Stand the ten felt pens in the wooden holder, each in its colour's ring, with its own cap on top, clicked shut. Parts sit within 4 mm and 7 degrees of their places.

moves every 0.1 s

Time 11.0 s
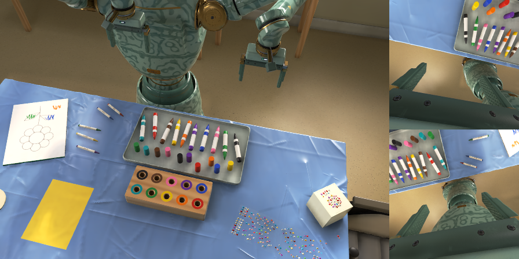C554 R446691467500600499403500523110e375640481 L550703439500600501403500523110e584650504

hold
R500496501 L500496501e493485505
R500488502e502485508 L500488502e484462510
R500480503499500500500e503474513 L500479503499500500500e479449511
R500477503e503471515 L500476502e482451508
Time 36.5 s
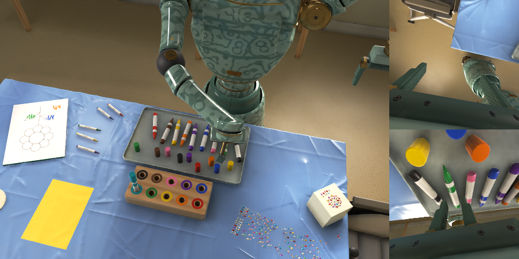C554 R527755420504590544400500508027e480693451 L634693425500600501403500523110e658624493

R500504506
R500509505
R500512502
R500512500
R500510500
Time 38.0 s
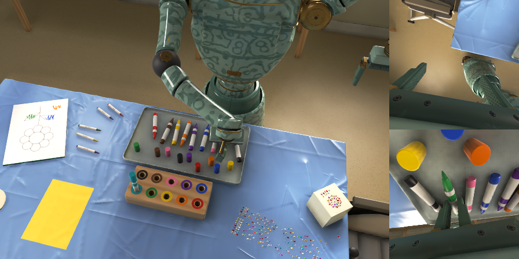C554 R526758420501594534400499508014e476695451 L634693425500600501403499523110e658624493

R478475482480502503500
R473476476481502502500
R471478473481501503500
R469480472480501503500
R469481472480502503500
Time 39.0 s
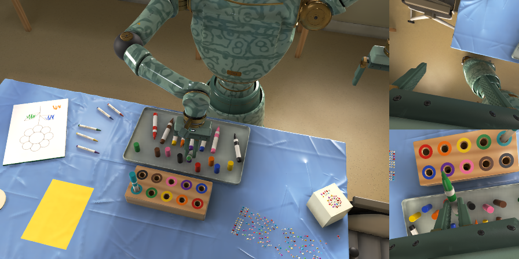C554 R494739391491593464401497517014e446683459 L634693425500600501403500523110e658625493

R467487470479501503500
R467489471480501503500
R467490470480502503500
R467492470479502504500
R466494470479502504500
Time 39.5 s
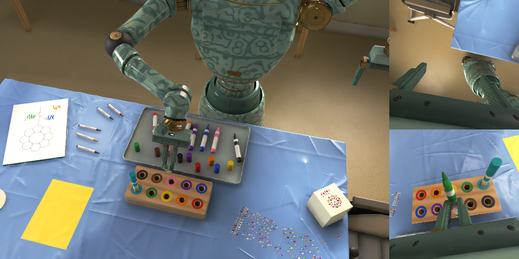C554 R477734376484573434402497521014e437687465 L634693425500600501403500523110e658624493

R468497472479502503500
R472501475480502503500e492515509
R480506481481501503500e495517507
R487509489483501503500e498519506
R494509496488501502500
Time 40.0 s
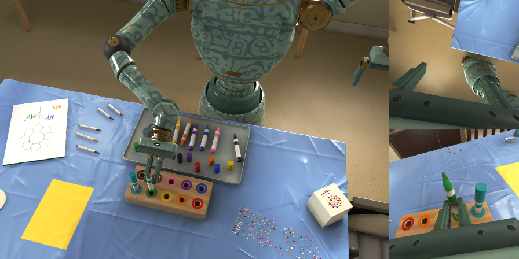C554 R465736365479548415403499524014e434695469 L634693425500600501403500523110e658625493

hold
R500501500498500500500
hold
hold
hold
R501502501
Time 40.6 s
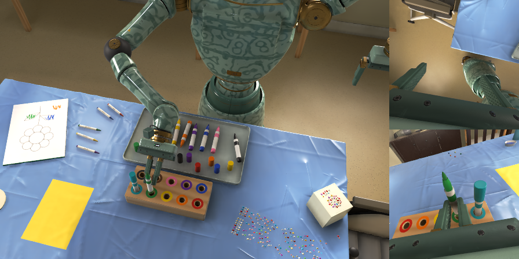C554 R465736365478545413403500524014e434697470 L634693425500600501403500523110e658625493

R501505501499500500500
R501508501
R500510501
R500514500
R499517500
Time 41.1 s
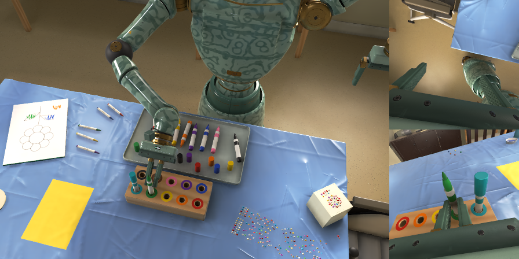C554 R465741365478544413403500524014e435700470 L634693425500600501403500523110e658625493

R500516501
R500512501500500500516
R500506500
hold
hold
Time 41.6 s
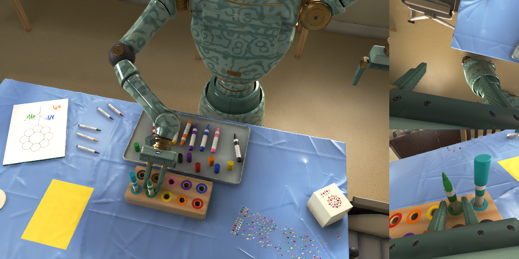C554 R465747365478544413403500524030e436703470 L634693425500600501403500523110e658625493

R500499501
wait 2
R496498510504500499500e492491503
R492496521509500498500
R487494532512500498500
R485494539512500497500
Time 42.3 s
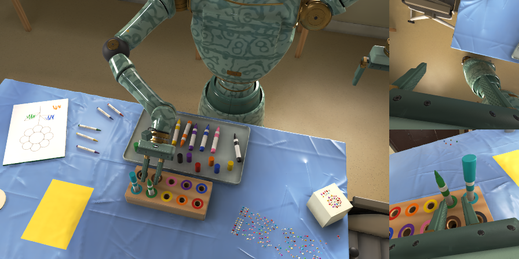C554 R462746373479553418403500524030e430699474 L634693425500600501403500523110e658625493

R484494542512500497500
R484495543512500497500e475482524
R484496543513500497500
R483498543513500497500
R483501543512500497500
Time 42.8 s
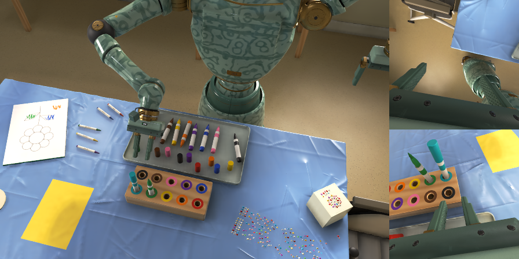C554 R454744395483570431403500524030e417691487 L634693425500600501403499523110e658625493

R484504542512500497500
R486507537512500497500
R489511530512501497500
R493513519511501498500
R496512510509500498500
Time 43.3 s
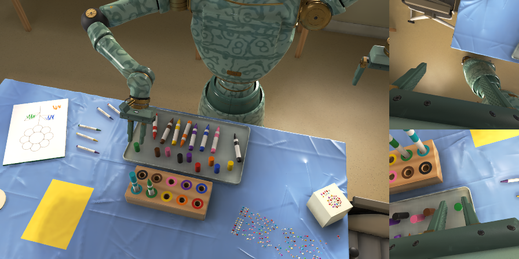C554 R448748411486583446403500524030e412688497 L634693425500600501403500523110e658625493

R498508504506500499500
hold
hold
hold
R500509500
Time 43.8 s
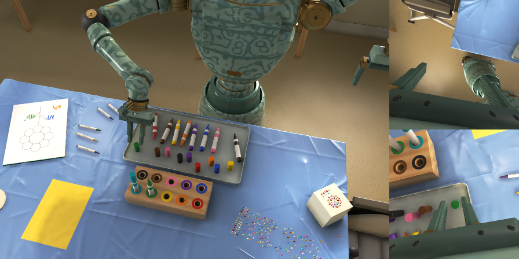C554 R447750412487586451403499524030e412688496 L634693425500600501403500523110e658625493

R500518500
R501521500e502506497
R501516500
R500508500
hold
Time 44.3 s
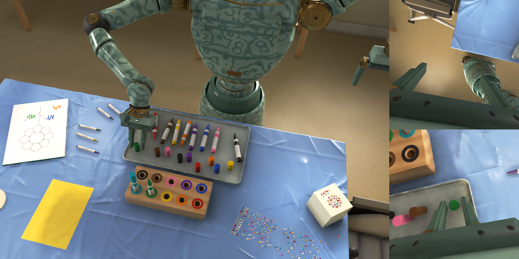C554 R448759412487586451403499524030e413691495 L634693425500600501403500523110e658625493

hold
R500499500500500499470
hold
R500500501500500500500
hold
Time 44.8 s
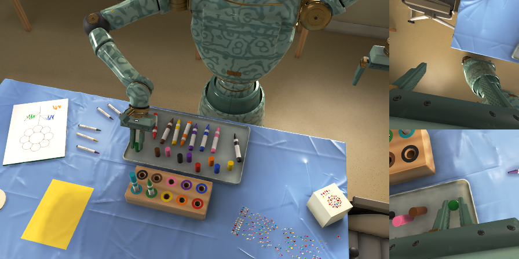C554 R448759412488586451403500524018e413691495 L634693425500600501403500523110e658625493

R500498500
R501489498
R502478495
R505469488
R508465479
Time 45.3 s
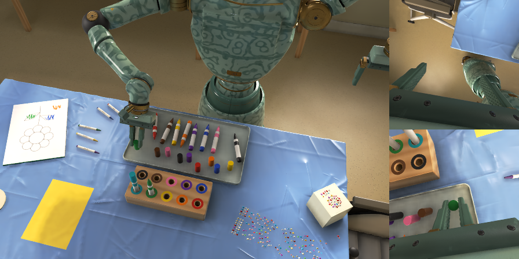C554 R448751410488586451403500524018e413688494 L634693425500600501403500523110e658625493

R511465471
R513467467
R514469464
R514472463
R515474461e524487469
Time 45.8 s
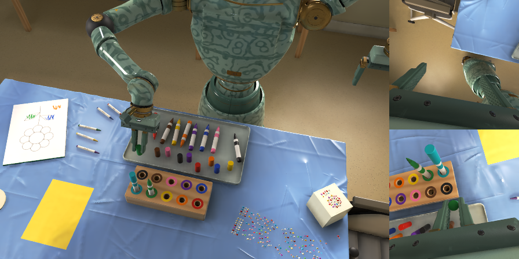C554 R455734392488587451403500524018e421682480 L634693425500600501403500523110e657625493

R515476460e528487468
R515478459
R515480460
R513484464
R511488470
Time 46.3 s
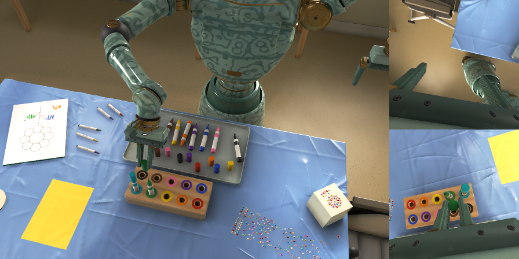C554 R463724372488587452403500524018e438677464 L634693425500600501403500523110e657625493

R508493478
R506497485
R502499492
hold
hold
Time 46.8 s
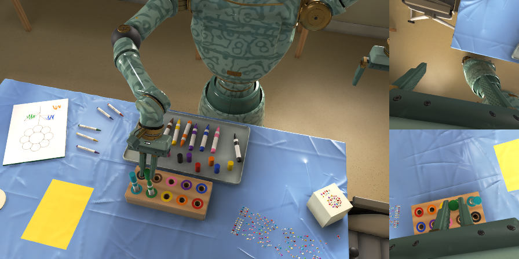C554 R465722365488586451403500524018e445677459 L634693425500600501403500523110e658625493

hold
R501506501499500500500
R501513501
R500518500
R499518500
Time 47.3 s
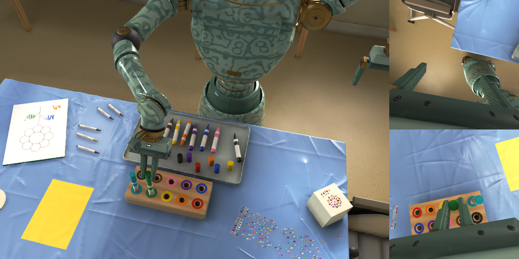C554 R465727365488586451403500524018e445679459 L634693425500600501403500523110e658625493

R500518500
R500517501501500500500
R500518501502500500500
R500521501503500499500
R500524501504500499500
